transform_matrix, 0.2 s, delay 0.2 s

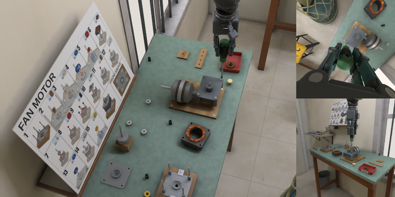R 617 -163 254, -3 1 -100, 96 27 -2, 31. Camera 446 786 1278, 27 -53 -80, -93 -34 -9
matrix: -0.271 0.962 -0.027 0.617 0.962 0.272 0.010 -0.163 0.017 -0.023 -1.000 0.254; gripper: 0.031

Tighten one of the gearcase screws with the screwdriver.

matrix: -0.894 0.448 -0.025 0.616 0.448 0.894 -0.012 -0.164 0.017 -0.022 -1.000 0.255; gripper: 0.020
